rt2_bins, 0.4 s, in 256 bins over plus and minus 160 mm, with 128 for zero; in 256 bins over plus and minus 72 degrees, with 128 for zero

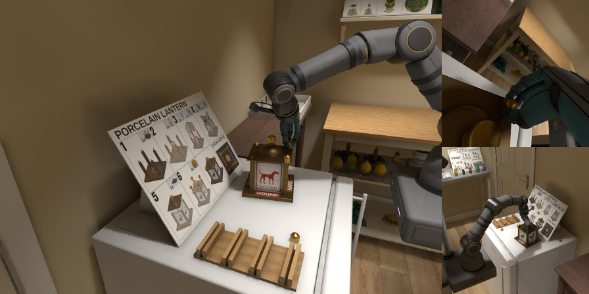R 481 45 132, 0 0 -100, -26 -97 0, 12, tips 12 27 104, 19 52 105, 4 52 104. Base. Camera 344 825 459, 39 -83 -40, -91 -41 -3

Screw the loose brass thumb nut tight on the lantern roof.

0 128 128 129 128 128 133 219 124 107 138 130 143 134 127 134 130 128 128 128
